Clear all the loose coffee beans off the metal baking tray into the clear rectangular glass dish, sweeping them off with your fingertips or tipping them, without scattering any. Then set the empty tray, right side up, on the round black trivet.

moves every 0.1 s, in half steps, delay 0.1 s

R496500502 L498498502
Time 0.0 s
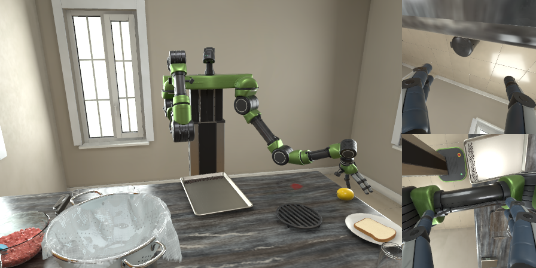C516 R469552584500600500515500401126t500425646i512574647m488574647e477576539 L700661553539588472492533594126t500575645i512426647m488426647e617633605

R496496502 L498494502
R496490502e500492500 L498486502e502488498
R496478502e500482500 L498474502e500476498
R496466502e500470500 L498462502e500462498
R496454502e500458500 L498452502e500454498
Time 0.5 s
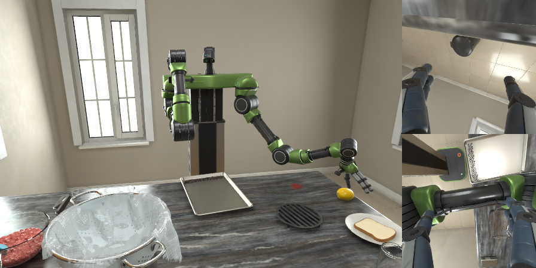C516 R469550584500600500515500401126t500425646i512574647m488574647e477575539 L700659553539588472492533594126t500575645i512426647m488426647e617631605

R496444502e500448500 L498442502e502448496
R498440502e502444500 L498438500e502446496
R498442502e502446500 L498440500e502446496
R498448502e500452500 L496446500e500448498
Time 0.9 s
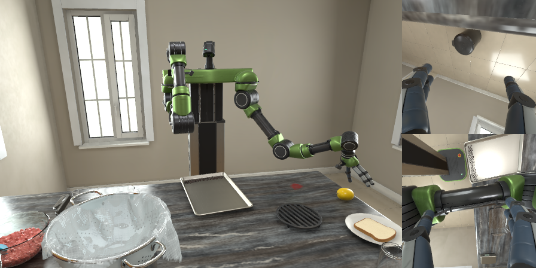C516 R469542584500600500515500401126t500425646i512574647m488574647e477565538 L700651553539588472492533594126t500575645i512426647m488426647e618623605

R496450502e500454500 L496448502e500448498
R496450502e500454500 L496448502e500448498
R496448504e500452500 L498446502e500448498
R496450504e500454500 L498448502e500450498
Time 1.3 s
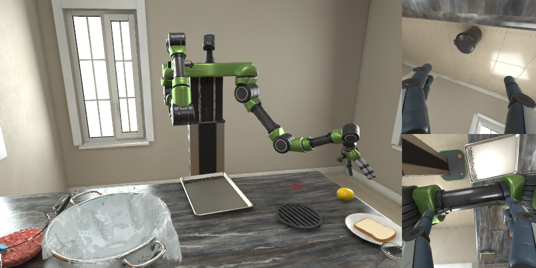C516 R470532584500600500515500401126t500425646i512574647m488574647e477556538 L700641553539588472492533594126t500575645i512426647m488426647e618613605

R496454502e500458500 L498450502e500450498
R496452502e500456500 L498450502e500450498
R496454502e500456500 L498452502e500450498
R496452502e500454500 L496450502e500450498
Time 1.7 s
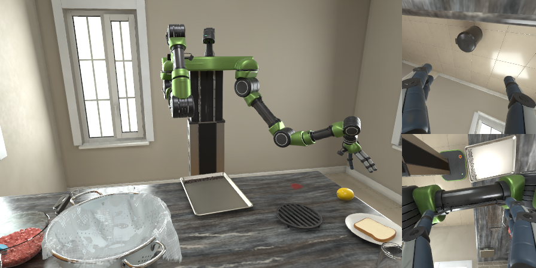C516 R469522584500600500515500401126t500425646i512574647m488574647e477547538 L700631553539588472492533594126t500575645i512426647m488426647e618605605

R496450502e500454500 L496448502e500450498
R496450502e500454500 L496448502e500450498
R496452502e500456500 L498450502e500450498
R498452502e500456500 L498448502e502450498
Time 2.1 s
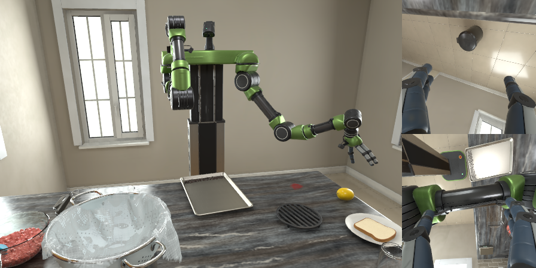C516 R469513584500600500515500401126t500425646i512574647m488574647e477538538 L700622553539588472492533594126t500575645i512426647m488426647e617596605

R498454502e500458500 L498452502e500450498
R496452502e500456500 L498448502e500448498
R496450502e500454500 L496448502e500448498
R496452502e500456500 L496450502e500448498
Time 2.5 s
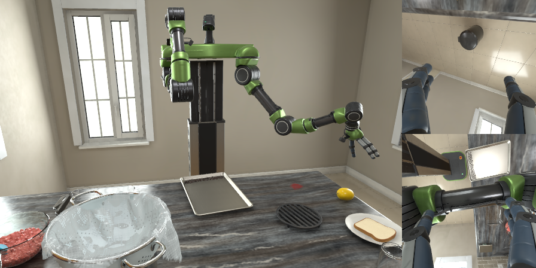C516 R470505584500600500515500401126t500425646i512574647m488574647e477529538 L700614553539588472492533594126t500575645i512426647m488426647e618587605

R496462504e500466502 L496460502e498450500
R496474504 L498472500e498462498
hold
hold
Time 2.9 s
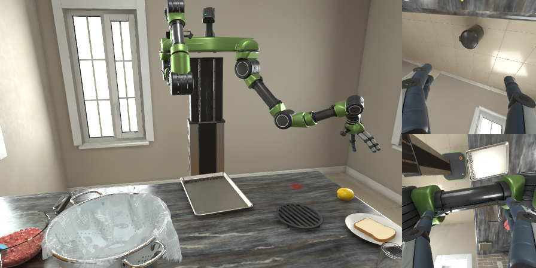C516 R469497584500600500515500401126t500425646i512574647m488574647e477522539 L700607553539588472492533594126t500575645i512426647m488426647e617579606

hold
R502500496514498498500t500503500i500497500m500497500 L486500502500506498500t500497500i500504500m500504500
R505506491530494499500t500511500i500489500m500489500 L472506501501514494500t500488500i500512500m500512500
R510512483550490498500t500512500i500488500m500488500 L456512499503522492500t500488500i500512500m500512500
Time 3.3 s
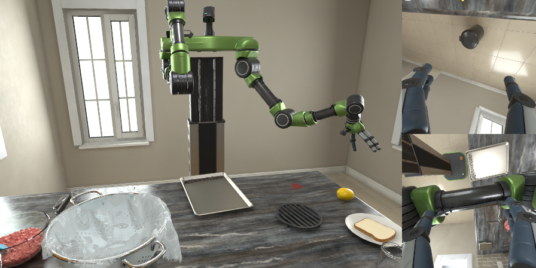C516 R470497584500600502516502401126t500426646i512573647m488573647e477523539 L700606553539588472493533594126t500575646i512427647m488427647e617578606

R513518476564488495500t500511499i500489499m500489499 L443516498505528489500t500489500i500511500m500511500
R521524470578486491500t500510499i500490499m500490499 L434518499507532489500t500489500i500511500m500511500
R526528465587488486500t500511500i500489500m500489500 L426520504509534487500t500489500i500511500m500511500
R530532462591490482500t500512500i500488500m500488500 L422518507509534487500t500489500i500511500m500511500
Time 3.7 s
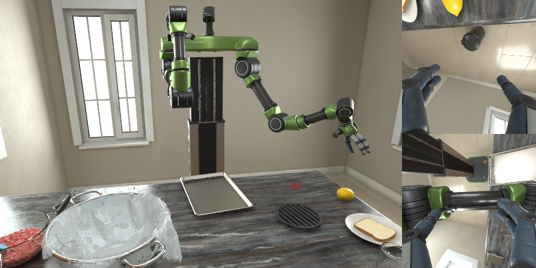C516 R473500581501592539523538410101t500440645i512558647m488558647e476541543 L691609552539586468510531595101t500560646i512442647m488442647e608586609

R532536462590494478500t500513500i500487500m500487500 L421516511509534487500t500489500i500511500m500511500
R534540462590500476500t500512500i500488500m500488500 L419512513507532489500t500489500i500511500m500511500
R534542460590506474500t500512500i500488500m500488500 L419510515507528489500t500489500i500511500m500511500
R533546456588512474500t500512500i500488500m500488500 L419510513505524491500t500489500i500512500m500512500
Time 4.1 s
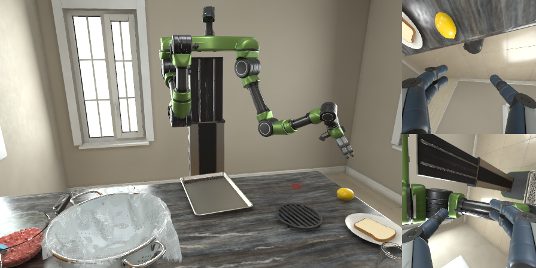C516 R479505574507555583534577446072t500455645i512544646m488544646e474565556 L677613553539585464532524592074t500546646i512455647m488455647e596594617

R535548454588518474500t500512500i500488500m500488500 L419508513505522491500t500489500i500512500m500512500
R535550452586524476500t500512500i500488500m500488500 L419508513505522491500t500488500i500512500m500512500
R535554450586530478500t500511500i500488500m500488500 L419506515503520492500t500488500i500512500m500512500
R534558446584536481500t500506499i500495499m500495499 L421506515503518494500t500496499i500503499m500503499
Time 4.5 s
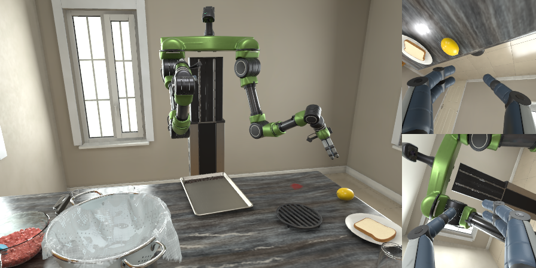C516 R487512566520501598544589490044t500469646i512530647m488530647e470584574 L663615555538584462547518587047t500533646i512469647m488469647e585599625

R534562442583540485500t500503500i500498500m500498500 L421506515502516496500t500489497i500509498m500509498
R533566438582542491500t500505499i500497499m500497499 L421506515500514496500t500497499i500502499m500502499
R531572436582544497500t500511497i500491498m500491498 L421506515500514498500t500490498i500508499m500508499
R531580434581548503500t500502500i500499500m500499500 L421506513500514498500t500500501i500501501m500501501
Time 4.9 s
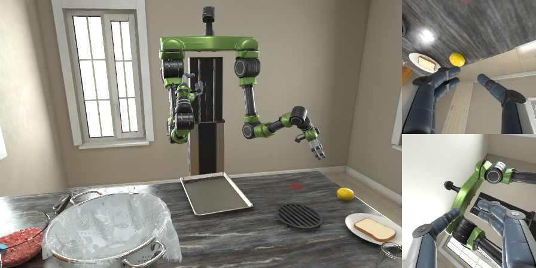C516 R493521556537455581553582521032t500475645i512524646m488524646e466596595 L650616557537583459555515582031t500524644i512476646m488476646e576602634

R529588432579550507500t500506498i500495499m500495499 L421506513498512500500t500496500i500503500m500503500
R525594433578548515500t500495502i500503502m500503502 L421506513496512500500t500503502i500498501m500498501
R521600433579546519500i500502501m500502501 L421506513496510502500
R517606436579544525500 L421508513496510502500t500503501
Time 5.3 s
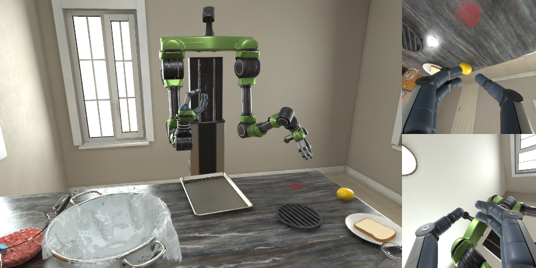C516 R500537541558424529562565544020t500482644i512519646m488519646e462602617 L634617559534583455562515577023t500520645i512479646m488479646e570603643

R515610440578540530500 L421508513498510504500
R512610448578532532500 L423510513498510504500
R507608455578526532500 L423510513496510504500
R504600467578518528500 L423512511497512506500
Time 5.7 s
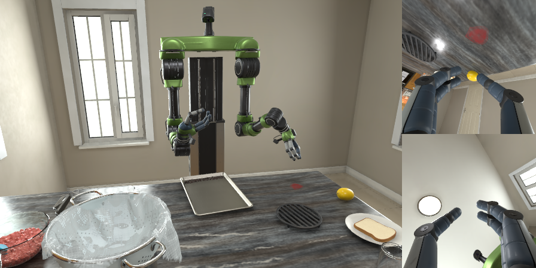C516 R503555529571432482565553555027t500477645i512522647m488522647e458603636 L621619561531582452566517573028t500523646i512478647m488478647e567603651

R502590478575510522500 L423512511497512508500
R498578486570506516500 L423514511499512508500
R497568490568504515500 L425516510501512508500
R495562494566502513500 L424518508501514508500
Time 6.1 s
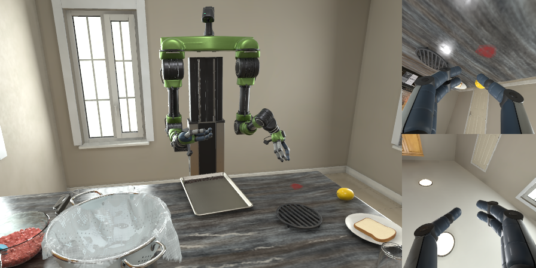C516 R504575522577465446563530571027t500477645i512522647m488522647e455601649 L605621562524582449571521567028t500523646i512478647m488478647e566603659

R496560498566502513500 L424520508501516510500
R494560503564504513500 L424522508503518510500
R492560505564504513500 L424520508505518509500
R491562507562504513500 L424522508505518509500
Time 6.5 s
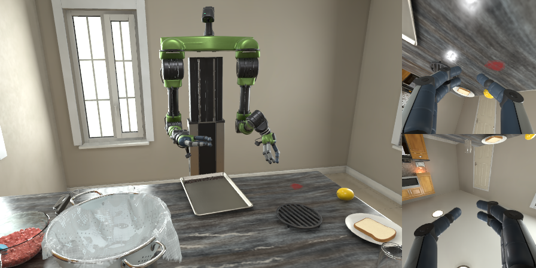C516 R504586520578491438563508577027t500477645i512522647m488522647e454600654 L593625563516584448575524562028t500523646i512478647m488478647e568602663

R491566509562504515500 L426524508505520509500
R487576508562506519500 L426524508507522509500
R483582506563508523500 L426524508507524509500
R478588502561510525500 L426524508507524509500
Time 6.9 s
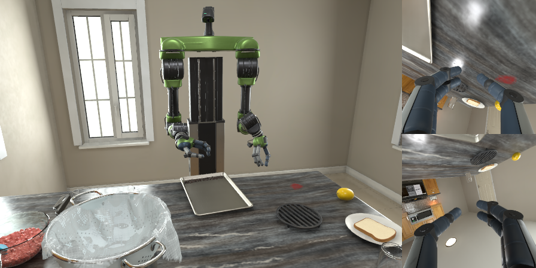C516 R502601522575527439566482573027t500477645i512522647m488522647e455601651 L577629565504586450581526552028t500523646i512478647m488478647e570601665

R474590499559510528500 L428526508509524509500
R469590493555512528500 L429526510509526507500
R467586490553514528500 L429524512509526507500
R469582489551516529500 L431522514509526507500
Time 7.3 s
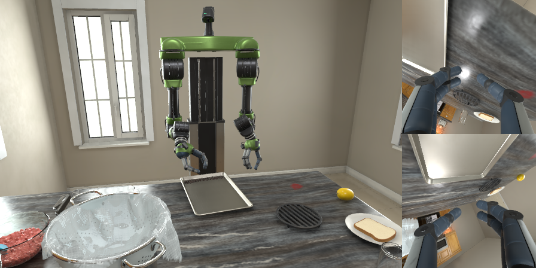C516 R497618521564559450574469559027t500477645i512522647m488522647e457603641 L564634566493589455587528541028t500523646i512478647m488478647e573601665

R471578489549516527500 L435522515509526507500
R473570489547516527500 L443520516509522507500
R473562489545514525500 L451516515507520505500
R479546492538512520500 L461512512505516506500
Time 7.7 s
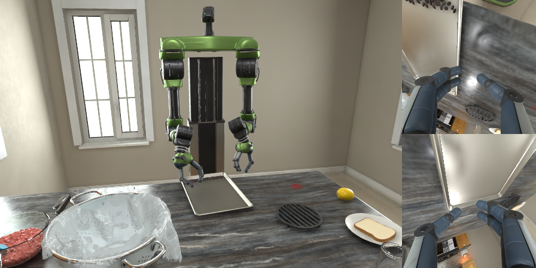C516 R491633519548581467585466541027t500477646i512522647m488522647e460603627 L552639568483591461591529529028t500523646i512478647m488478647e574602664

R486532498530510515500 L469510511504512504500
R492518501517506510500
L492502505500504502500
hold
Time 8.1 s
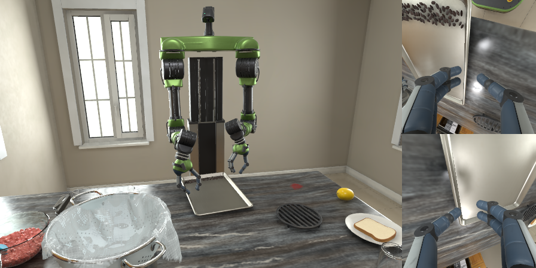C516 R487641518537591481591469528027t500477646i512522647m488522647e463602616 L545641570478591466593531522028t500523646i512478647m488478647e575602663

hold
L500498502500500500500
R500500500502500500500 L498500500
R492510499506500501500 L489510493505500506500
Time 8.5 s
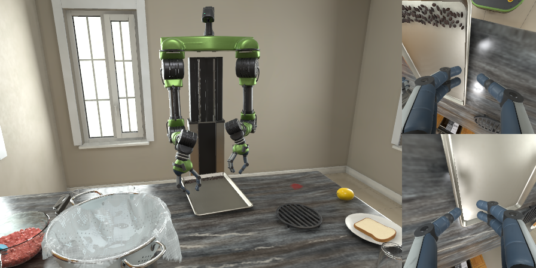C516 R487641519536591482591469528027t500477646i512522647m488522647e463602616 L545641570477591466593531521028t500523646i512478647m488478647e575602663

R483522496510500503500 L480524486509500511500
R477532494514500502500 L476532481512500517500
R475534495514502502500 L474534481512502517500
R484536498510502503500 L483534488
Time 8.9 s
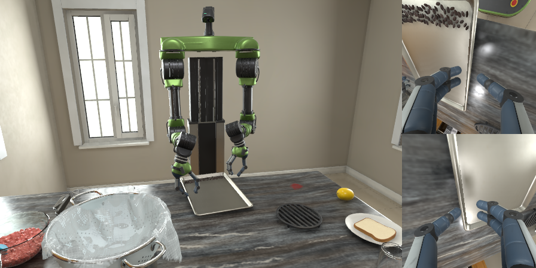C516 R485645518535593487591469526027t500477646i512522647m488522647e463602613 L542644568472591470591535523028t500523646i512478647m488478647e573602660

R492536501 L489534495
R498532502 L498530502500500502500
R500526504 L500526504
R500522504 L500522504
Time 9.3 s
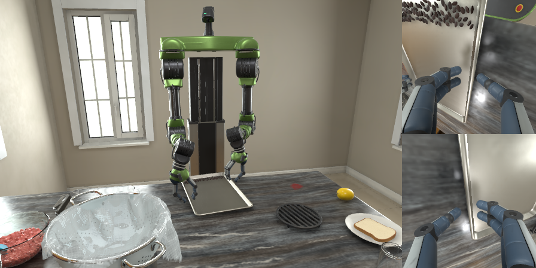C516 R483651517534594492592469524027t500477646i512522647m488522647e463601611 L540651566467591473589539523028t500523646i512478647m488478647e572603658

R500520502 L500520502
R500516502 L500514500
Rt500498501
Rt500496502 Lt500503501
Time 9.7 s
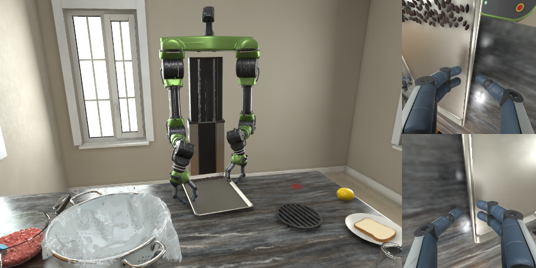C516 R483654517533594491592470524025t500480644i512522647m488522647e463601611 L540653566467590473589539523025t500520645i512478647m488478647e572602658

Lt500505502
Rt500495502
Rt500500502i500496500m500496500 Lt500500502i500504500m500504500
R504508504t500502501i500495500m500495500 L496504500t500499501i500505500m500505500
R506504503 L494500499t500498501i500505500m500505500
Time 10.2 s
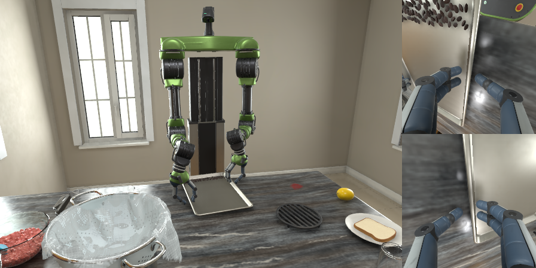C516 R482654517533594490592470524024t500480644i512521647m488521647e463601611 L540653566468591473589539523024t500520644i512478647m488478647e572603658

Rt500503501i500495500m500495500 Lt500497501i500505500m500505500
R504504504t500502501i500495500m500495500 L498500500i500505500m500505500
R502506504t500502501i500495500m500495500 L500502502t500497501i500505500m500505500
R502506504t500503501i500501500m500501500 L500504504t500501500i500505500m500505500
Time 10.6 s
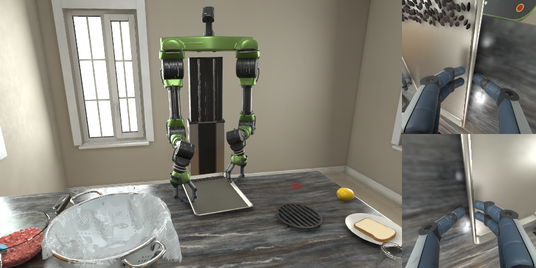C516 R483654517533594491592469524014t500485645i512516647m488516647e463601611 L540654566467591473589539523013t500515645i512485647m488485647e572603657

Rt500503501i500501500m500501500 Li500505500m500505500
R500508502t500503501 L498506502i500505500m500505500
Rt500503501 Li500505500m500505500
Rt500503501 Li500501500m500501500
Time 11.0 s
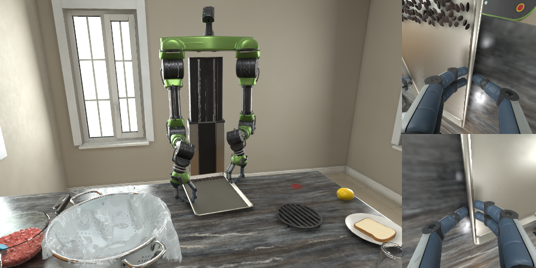C516 R483654517534594491592469524010t500490645i512517647m488517647e463601611 L540654566467590473589539523008t500514644i512490647m488490647e572603658

Rt500503501 Lt500494498i500506497m500506497
Rt500501500i500496499m500496499 Lt500486494i500512494m500512494
R502504504t500508495i500489496m500489496 Lt500480491i500517492m500517492
Rt500515491i500483493m500483493 Lt500482491i500516492m500516492
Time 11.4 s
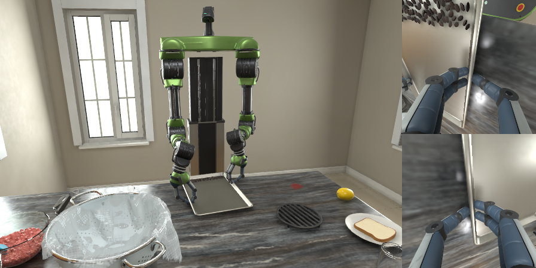C516 R483655517534594491592469524006t500493645i512517647m488517647e463601611 L540654566467590473589539523004t500513644i512492646m488492646e572603658

Rt500518489i500482492m500482492
Ri500483493m500484493 L500500502t500483492
R500498504i500484494 L496498502
R502494504 L494494501
R504486504 L492488501
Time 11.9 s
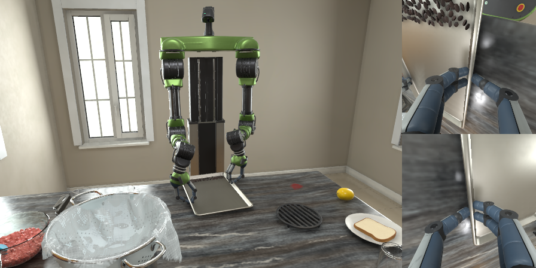C516 R483655517534594491592469524003t500494644i512515646m488515646e463601611 L540654566467590473589539523003t500512643i512492646m488492646e572603658

R504478504 L494478499
R504466504 L494466499
R500458504 L494458497
R483452496496500500500 L480458486496502500500
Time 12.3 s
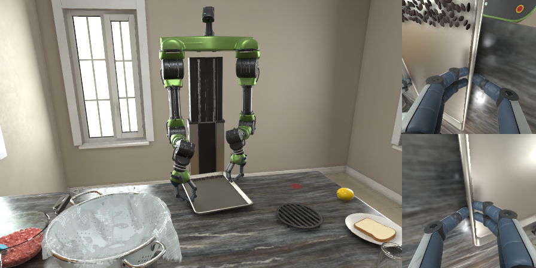C516 R483653517534594491592469524003t500493644i512513646m488514646e463601611 L539653566467591473589539524003t500513644i512493646m488492646e572603657

R462448488494504501500 L463458474494504501500
R441444478492506501500 L445458462492506503500
R429440474490508501500 L432456451490508503500
R418434469488508501500 L424454446488508503500
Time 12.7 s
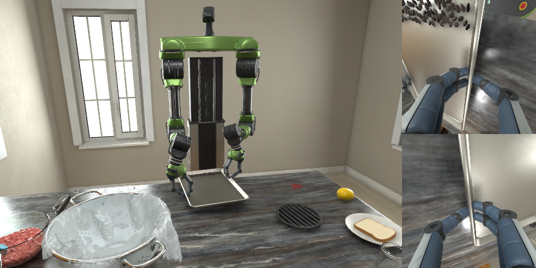C516 R478643515533594488593470523003t500493644i512513646m488514646e462601610 L534645563467590472589540521003t500513644i512493646m488493646e571603653

R412430468488508501500 L419450443486510504500
R408424468488508503500 L417446441484510504500
R408422468488508503500 L415444441486508504500
R410422468488508503500 L413442443486508504500
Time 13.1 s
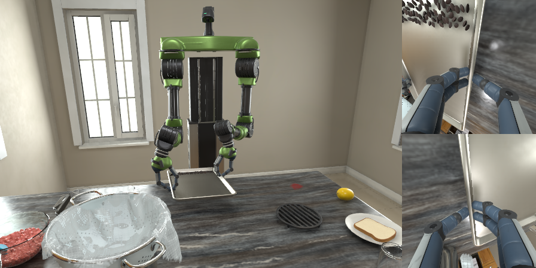C516 R462632508532593479594472520003t500493644i512513646m488513646e459600606 L521637552464587468590542513003t500513644i512493646m488493646e565603642

R410420468488508503500i500486495m500486495 L413440443486508504500
R412420468488506503500 L413440445486508504500i500513494m500514494
R412418468488506503500 L411438445487506506500
R414416467488504503500 L412436447487504506500
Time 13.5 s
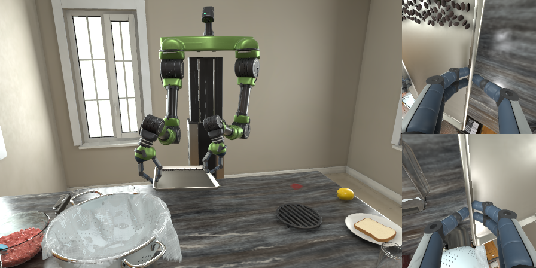C516 R445618501529591472595475518003t500493644i512513646m488513646e455598599 L506628542461584463590544506003t500513644i512493646m488493646e557601630

R414416467488504503500 L412432449487504506500
R416414469488504503500 L412430451488504503500
R416414469488504503500 L412428453488504503500
R418412469488502503500 L413428455488502503500
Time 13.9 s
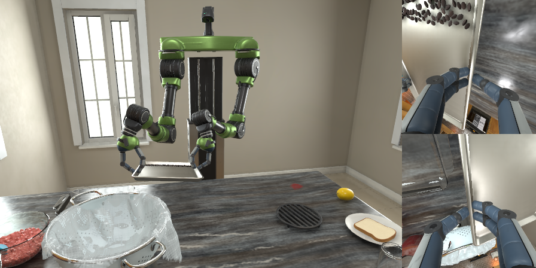C516 R429604494527590464596478517003t500493644i512513646m488513646e449594590 L490618532459581458589546500003t500513644i512493646m488493646e547597620

R418412469490500503500 L413426457489500505500
R420410469490500503500 L411424460489500505500
R420408469490498503500 L411422462489500505500
R420408469490498503500 L409420464490500503500
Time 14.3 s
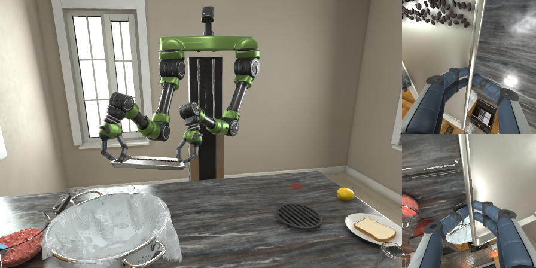C516 R413589487525588459597480517003t500493644i512513646m488513646e441587580 L475606524457578454588547497003t500513644i512493646m488493646e536590610

R422408468490498503500 L409418464490498503500
R422408466490498503500 L408418466490496503500
R424408466490496503500 L410418468489496505500
R422406468490494503500 L408416470489496505500
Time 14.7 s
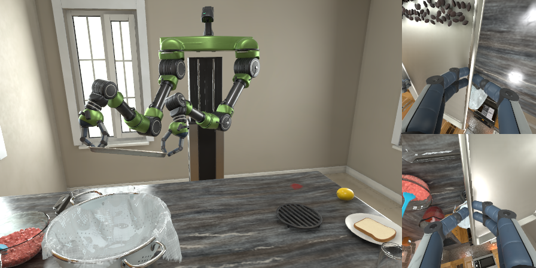C516 R400576481524586455597483519003t500493644i512513646m488513646e431576571 L461595518457575450588547496003t500514644i512493646m488493646e523579602

R424406468490494503500 L408414470490496503500
R424404468492494503500 L408412472490494503500
R424406468492494501500 L409412474490494503500
R424404468492494501500 L409412474490494503500
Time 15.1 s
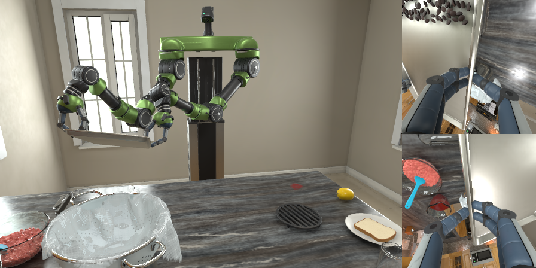C516 R383558473525584451596485524003t500493644i512513646m488513646e420563563 L443580511458572444587548496003t500514644i512493646m488493646e511565597

R426406470490494501500 L411414476492494503500
R437416475492494503500 L421422479492494503500
R450432481492494503500 L436434485492494503500
R467450490 L457448491
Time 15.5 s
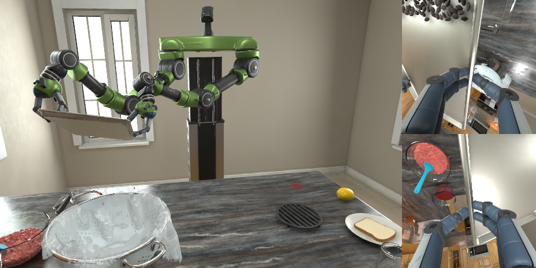C516 R369543466527582449595487528003t500493644i512513646m488513646e411546558 L427567505460569440587549497003t500514644i512493646m488493646e500544592

R481464494 L471460495
R494476499 L486472500
hold
Lt500481491m500513494
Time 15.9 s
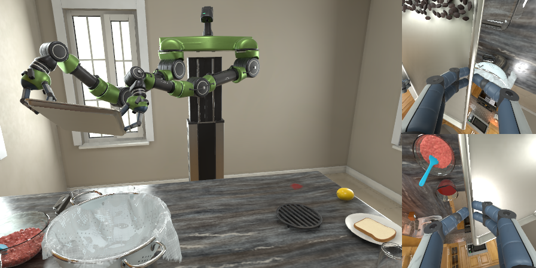C516 R364536464527581448595488530003t500493644i512513646m488513646e407538557 L420561503461568438587549498003t500514644i512493646m488493646e495531591

hold
L500488504
hold
hold
